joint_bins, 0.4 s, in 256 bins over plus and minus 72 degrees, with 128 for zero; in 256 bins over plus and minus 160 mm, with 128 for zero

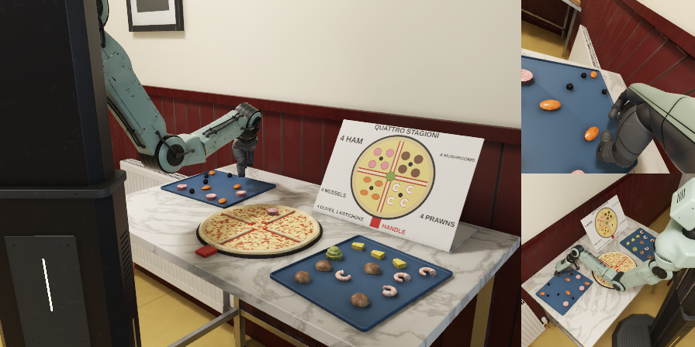R joints 37 25 80 25 -78 -44, 629 -295 907, -1 0 -100, 99 13 -1, 15, tips 22 32 128, 23 81 130, 8 52 89, -13 48 80. Torso joints 730. Base. Camera -917 -423 1390, 96 4 -29, 3 -100 -1

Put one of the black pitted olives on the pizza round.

118 148 93 135 136 109 33 128 128 128 128 128 128 128 128 129 128 128 128 128 128 128 128
